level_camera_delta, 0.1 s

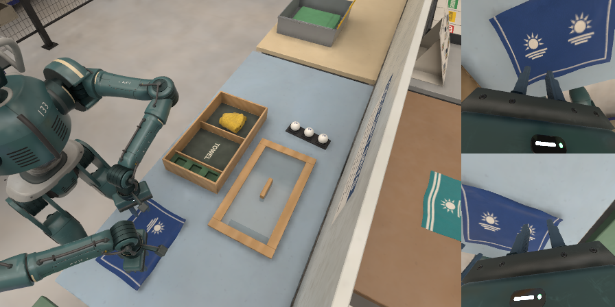R -285 913 276, -1 100 0, 7 0 -100, 35. L -325 912 448, 3 100 -4, -87 1 -49, 32. Base. Camera 1009, -1 80 61, 100 2 0

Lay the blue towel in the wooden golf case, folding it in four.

R508501516500518500505 L476502493497483498504 B500500500
